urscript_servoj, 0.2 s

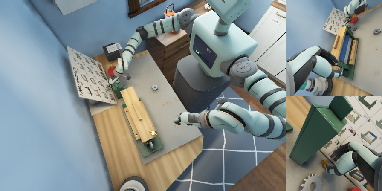R joints 70 43 -57 79 65 -76 74, 657 -162 52, 1 1 -100, 100 1 1, 26, tips 13 20 104, 18 58 105, 3 59 105. L joints 79 104 -48 112 138 -77 16, 451 313 314, 0 0 -100, -77 64 0, 23, tips 13 -21 105, 17 -57 105, 4 -57 105. Torso joints 215. Base. Camera 642 394 875, -14 -43 -89, -91 42 -6
servoj([1.2233, 0.7534, -1.0004, 1.3777, 1.1314, -1.3201, 1.2945]) # right
rq_move(173) # right
set_thumb([0.013, 0.020, 0.104]) # right
set_index([0.018, 0.058, 0.105]) # right
set_middle([0.003, 0.059, 0.105]) # right
servoj([1.3868, 1.8067, -0.8343, 1.9631, 2.4163, -1.3505, 0.2773]) # left
rq_move(181) # left
set_thumb([0.013, -0.021, 0.105]) # left
set_index([0.017, -0.057, 0.105]) # left
set_middle([0.004, -0.057, 0.105]) # left
set_torso([0.215])
set_base([0.000, 0.000, 0.0000])

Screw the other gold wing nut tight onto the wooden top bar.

servoj([1.2229, 0.7556, -0.9997, 1.3803, 1.1329, -1.3214, 1.2948]) # right
set_index([0.018, 0.059, 0.105]) # right
servoj([1.3865, 1.8077, -0.8341, 1.9653, 2.4162, -1.3495, 0.2784]) # left
rq_move(179) # left
set_middle([0.004, -0.057, 0.106]) # left
set_base([0.000, 0.000, 0.0003])
